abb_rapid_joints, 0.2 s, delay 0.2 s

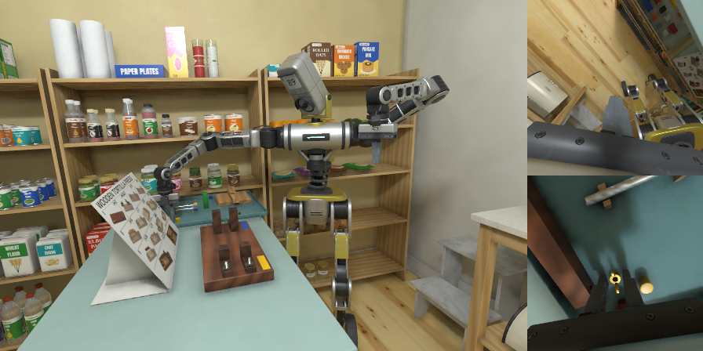R joints 86 92 -113 69 -80 66 134, 284 -652 18, -1 0 -100, -34 94 0, 24. L joints 141 45 -125 112 -57 84 26, 380 200 288, 0 0 -100, -48 -88 0, 0. Torso joints 459. Base. Camera 1345 5 439, -96 -19 -20, -19 98 -4
T_ROB_R: MoveAbsJ [86.3,92.2,-113.0,68.9,-79.7,65.6,134.4], vmax, fine, tool0;
T_ROB_R: g_MoveTo 23.6;
T_ROB_L: MoveAbsJ [141.3,45.2,-124.7,112.0,-56.7,83.6,25.5], vmax, fine, tool0;
T_ROB_L: g_MoveTo 0.0;
Set_torso [458.7];
Set_base [0.0,0.0,0.0];

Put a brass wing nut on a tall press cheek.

T_ROB_R: MoveAbsJ [86.2,92.1,-113.1,68.7,-79.6,65.4,134.4], vmax, fine, tool0;
T_ROB_R: g_MoveTo 0.0;
